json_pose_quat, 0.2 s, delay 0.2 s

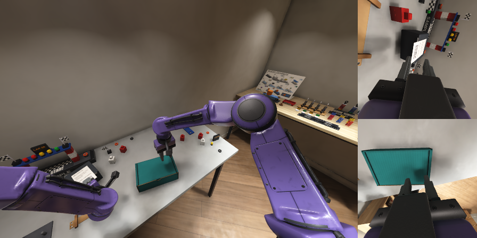R 537 -80 151, 0 0 -100, 20 -98 0, 36. L 519 289 112, 71 55 -44, 35 26 90, 34. Base. Camera 135 -26 684, 77 -24 -59, -30 -95 0
{"right": {"position": [0.537, -0.080, 0.151], "rotation": [0.002, -0.995, -0.100, 0.000], "gripper": 0.036}, "left": {"position": [0.519, 0.289, 0.112], "rotation": [0.235, 0.375, 0.759, 0.477], "gripper": 0.034}, "base": [0.000, 0.000, 0.000]}

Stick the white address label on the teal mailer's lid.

{"right": {"position": [0.541, -0.088, 0.158], "rotation": [-0.002, -1.000, -0.016, 0.001]}, "left": {"position": [0.520, 0.290, 0.105], "rotation": [0.235, 0.377, 0.759, 0.475]}}
